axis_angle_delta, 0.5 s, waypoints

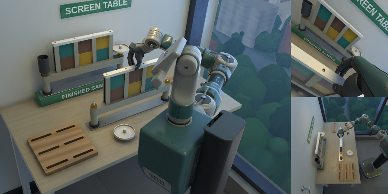R 532 -391 282, 2 0 -100, 96 -29 2, 19, tips 16 31 124, 26 65 125, 8 65 124, -10 43 56, -22 42 51. Base. Camera -297 678 1073, 47 -67 -58, -78 -62 7

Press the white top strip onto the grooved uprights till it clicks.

position: 0.0 0.2 0.6; rotation: -0.52 -0.83 -0.21 0.6; gripper: 2.2; thumb: 0.0 -0.1 0.0; index: 0.0 0.1 0.0; middle: 0.0 0.1 0.0; ring: 0.0 0.0 0.0; little: 0.1 -0.1 0.1
base: 0.0 0.0 0.0
